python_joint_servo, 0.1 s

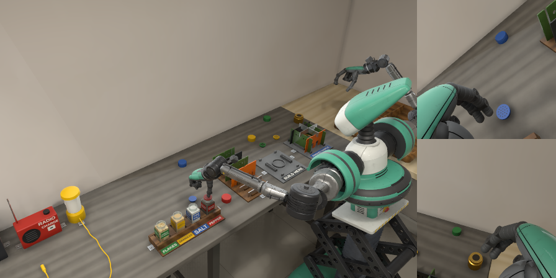R joints -9 85 66 110 106 -81 33, 446 -358 301, 14 45 -88, 99 -5 13, 60, tips 16 9 125, 24 84 125, 6 84 125, -10 41 66, -22 39 59. L joints 62 118 -53 101 116 -51 -14, 415 569 116, 0 0 -100, -100 -1 0, 52, tips 15 -13 124, 24 -80 125, 6 -80 126, -10 -41 66, -22 -39 60. Torso joints 168. Base. Camera -500 1246 1130, 66 -51 -56, -61 -79 0
right.servo_j([-0.164, 1.482, 1.160, 1.926, 1.846, -1.420, 0.574])
right.gripper.move(0.060)
right.move_thumb(0.016, 0.009, 0.125)
right.move_index(0.024, 0.084, 0.125)
right.move_middle(0.006, 0.084, 0.125)
right.move_ring(-0.010, 0.041, 0.066)
right.move_little(-0.022, 0.039, 0.059)
left.servo_j([1.090, 2.066, -0.918, 1.763, 2.030, -0.891, -0.251])
left.gripper.move(0.052)
left.move_thumb(0.015, -0.013, 0.124)
left.move_index(0.024, -0.080, 0.125)
left.move_middle(0.006, -0.080, 0.126)
left.move_ring(-0.010, -0.041, 0.066)
left.move_little(-0.022, -0.039, 0.060)
torso.move(0.168)
base.move(0.000, 0.000, 0.000)

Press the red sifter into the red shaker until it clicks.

right.servo_j([-0.165, 1.486, 1.159, 1.926, 1.846, -1.417, 0.576])
right.move_thumb(0.015, 0.009, 0.125)
right.move_little(-0.021, 0.039, 0.059)
left.servo_j([1.089, 2.059, -0.938, 1.764, 2.026, -0.871, -0.256])
left.move_ring(-0.010, -0.041, 0.065)
